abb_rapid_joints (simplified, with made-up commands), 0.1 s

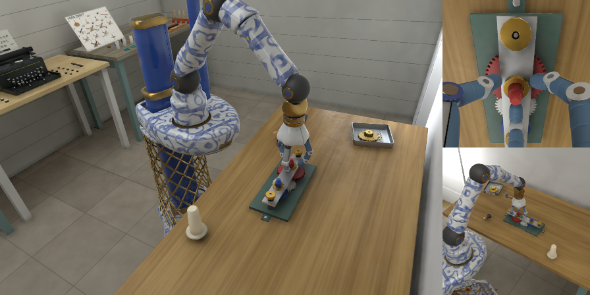R joints -10 32 -2 101 2 48 15, 525 70 902, -1 0 -100, 99 -14 -1, 39, tips 0 -28 146, 24 14 146, -24 13 146. Torso joints 516. Base. Camera 1027 -524 1504, -68 46 -57, 60 79 -8
MoveAbsJ [-10.1,31.7,-2.2,100.5,1.9,48.1,14.9], v10, fine, tool0;
g_MoveTo 39.1;
Set_thumb [0.0,-27.9,146.5];
Set_index [24.0,13.5,146.4];
Set_middle [-23.6,13.4,146.2];
Set_torso [516.4];
Set_base [0.0,0.0,0.0];

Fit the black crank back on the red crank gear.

MoveAbsJ [-10.1,30.3,-2.2,99.9,1.8,50.2,14.9], v80, fine, tool0;
g_MoveTo 39.7;
Set_thumb [0.0,-28.1,146.4];
Set_index [24.3,14.1,146.4];
Set_middle [-23.7,13.5,146.1];
Set_base [-0.1,0.1,0.0];
